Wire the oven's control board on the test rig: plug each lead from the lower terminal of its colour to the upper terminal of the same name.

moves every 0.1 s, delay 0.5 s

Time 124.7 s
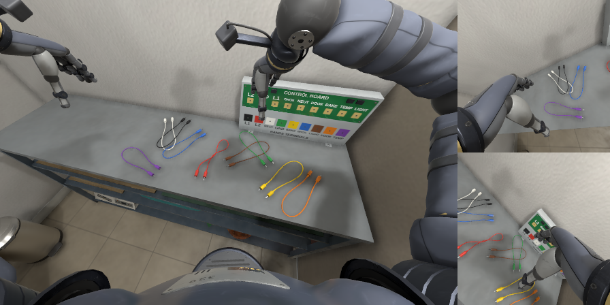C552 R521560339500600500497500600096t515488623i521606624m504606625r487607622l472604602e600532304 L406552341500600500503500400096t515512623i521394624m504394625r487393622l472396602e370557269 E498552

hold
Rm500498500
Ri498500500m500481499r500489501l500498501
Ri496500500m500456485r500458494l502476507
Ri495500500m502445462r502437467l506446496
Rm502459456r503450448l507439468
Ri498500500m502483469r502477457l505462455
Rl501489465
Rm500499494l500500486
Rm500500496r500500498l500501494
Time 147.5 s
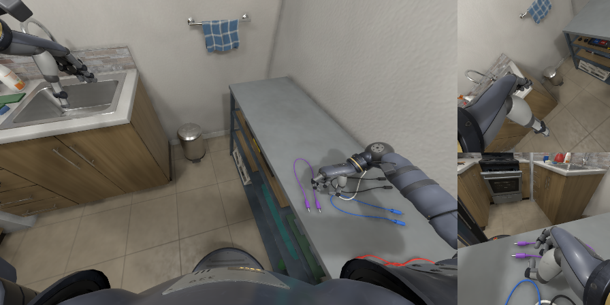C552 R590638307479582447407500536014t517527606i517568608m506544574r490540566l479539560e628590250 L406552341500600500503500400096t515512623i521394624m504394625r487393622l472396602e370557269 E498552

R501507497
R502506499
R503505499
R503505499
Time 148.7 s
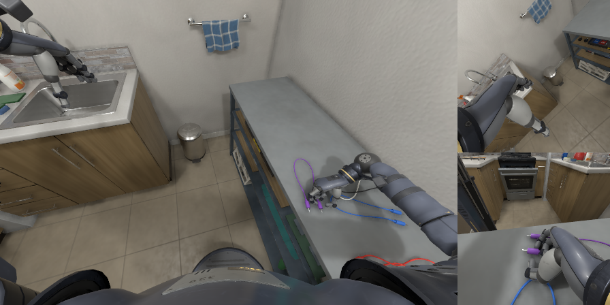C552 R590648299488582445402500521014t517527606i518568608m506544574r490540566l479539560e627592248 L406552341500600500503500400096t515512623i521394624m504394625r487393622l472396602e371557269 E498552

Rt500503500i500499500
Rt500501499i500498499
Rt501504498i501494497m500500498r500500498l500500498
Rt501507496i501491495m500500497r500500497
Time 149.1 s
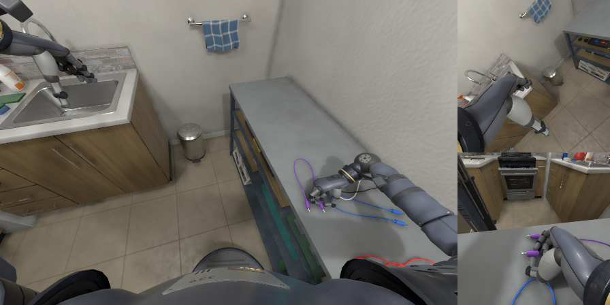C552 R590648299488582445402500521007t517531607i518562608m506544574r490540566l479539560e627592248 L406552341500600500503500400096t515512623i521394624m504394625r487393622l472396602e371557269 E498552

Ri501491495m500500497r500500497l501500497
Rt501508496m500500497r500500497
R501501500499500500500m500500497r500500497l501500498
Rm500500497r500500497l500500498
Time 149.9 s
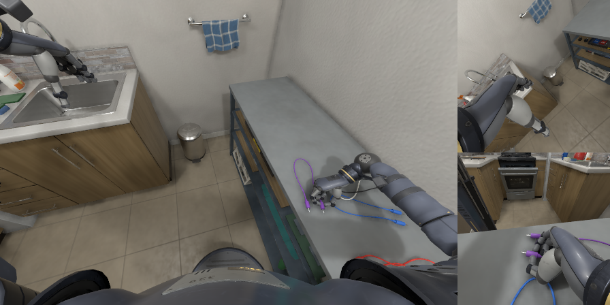C552 R590648299488582445402500521002t518533606i518557608m506544571r490540563l479539557e627592248 L406552341500600500503500400096t515512623i521394624m504394625r487393622l472396602e371557269 E498552

R500492500t503527480i506474479m500501498l500501498
R500489500t502524484i505477483m500501497r500501498l500501498
R500486500t502519488i505480487r500501497
R500484500t501515491i503483490m500501497l500501498
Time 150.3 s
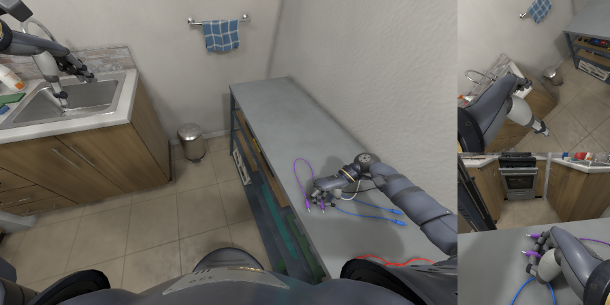C552 R590649299488582444402500521002t518534606i518557608m506544567r491540559l479539554e627592248 L406552341500600500503500400096t515512623i521394624m504394625r487393622l472396602e371557269 E498552

R500485500t501514491i503485490m500501499r500501499
R500488500r500502500
R499492500
hold
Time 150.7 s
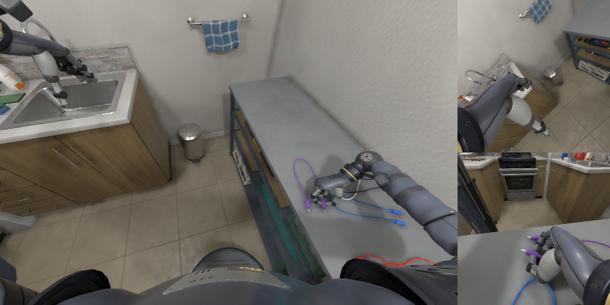C552 R590646299488582444402500521001t518535607i518557609m506545564r490541558l479541552e628591248 L406552341500600500503500400096t515512623i521394624m504394625r487393622l472396602e370557269 E498552

R500499500
hold
Rm500499501l500500501
hold
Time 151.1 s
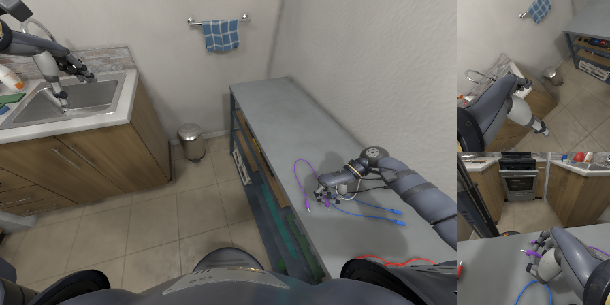C552 R590640299488582444402500521002t519534607i519557609m506546561r490542556l478542550e630588247 L406552341500600500503500400096t515512623i521394624m504394625r487393622l472396602e370557269 E498552

hold
R500493500
R501486500500501500500
R502480500500506500500
R503478499500511500500e512476488
R504475499500514500500e515466484
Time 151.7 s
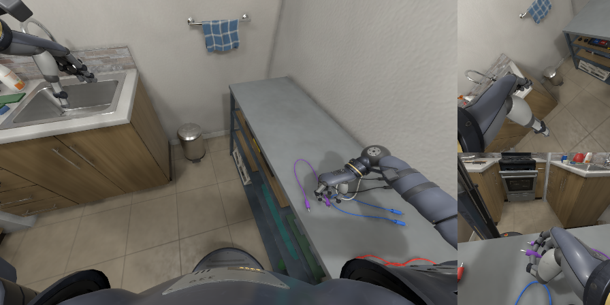C552 R590639299488582444402500521002t519534607i519557609m506545562r490543556l478542551e630588247 L406552341500600500503500400096t515512623i521394624m504394625r487393622l472396602e370557269 E498552

R505474499500516500500e514462483
R504476500500517500500e511465481
R503478500500516501500e506480479
R504477500500516501500
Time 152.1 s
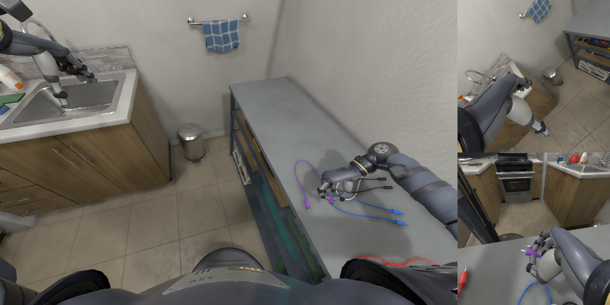C552 R590632299485582445404500527001t519534607i519557609m506545562r490543556l478542551e631584246 L406552341500600500503500400096t515512623i521394624m504394625r487393622l472396602e370557269 E498552

R506475499500517500500
R507474499500518500500
R507473499500518500500t502517490i503482488
R507474499499518500500t502520487i503480485
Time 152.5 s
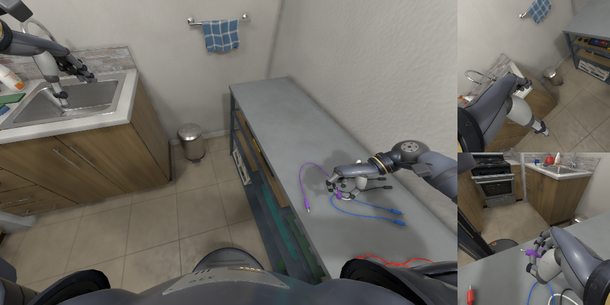C552 R591622299473582450413500549001t518534607i519557609m506545562r490543556l478542551e637569239 L406552341500600500503500400096t515512623i521394624m504394625r487393622l472396602e370557269 E498552

R507475499499518500500t503523485i505478483
R507476499500517500500t503525482i506476480e493508482
R507476499500517500500t503527479i506474477
R506475499500515500500t503528478i507473476
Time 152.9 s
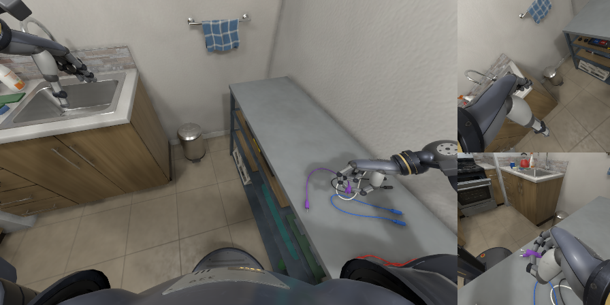C552 R593612299462582458426500567001t518534607i519557609m506545562r490543556l478542551e635574227 L406551341500600500503500400096t515512623i521394624m504394625r487393622l472396602e370557269 E498552

R506475500500511500500
R505482500500506500500t503528479
R502492500
hold
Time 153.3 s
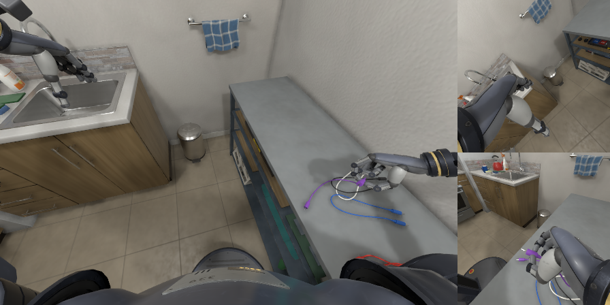C552 R596600299451582471449500586001t519535607i518557609m506545562r490543556l478542551e632580218 L406551341500600500503500400096t515512623i521394624m504394625r487393622l472396602e371557269 E498552

R500500500500500500500
R500500500
B500500498
B500500491
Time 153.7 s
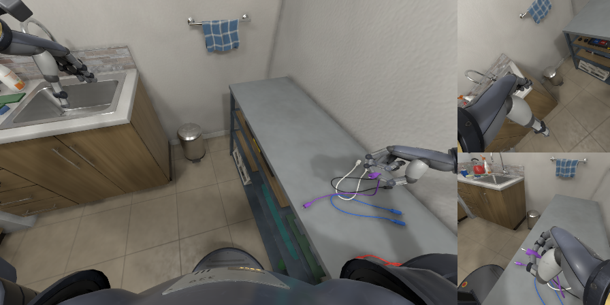C552 R598592299447582478462500592001t519536607i518557609m506545562r490543556l478542551e631581215 L406552341500600500503500400096t515512623i521394624m504394625r487393622l472396602e371557269 E498552

B500500481
B501500471
L502500500 B501500463
R501500500t502524483i506475480r500501499l500500499 L502500501 B501500455
